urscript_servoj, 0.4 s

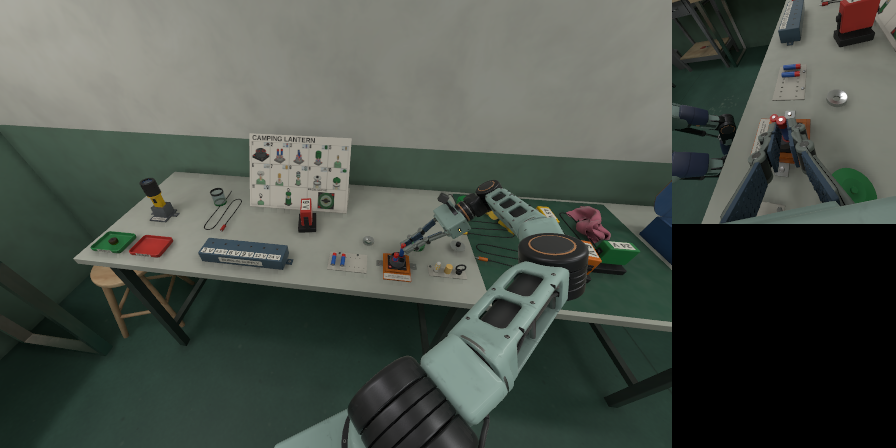R joints 80 85 66 53 -22 94 -114, 444 -334 84, 17 77 -61, 98 -21 0, 13. Torso joints 347. Base. Camera -2 103 690, 69 -28 -66, -38 -92 0
servoj([1.4009, 1.4825, 1.1514, 0.9309, -0.3864, 1.6462, -1.9826])
rq_move(232)
set_torso([0.347])
set_base([0.000, 0.000, 0.0000])

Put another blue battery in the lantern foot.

servoj([1.3986, 1.4915, 1.1459, 0.9270, -0.3894, 1.6409, -1.9899])
rq_move(255)
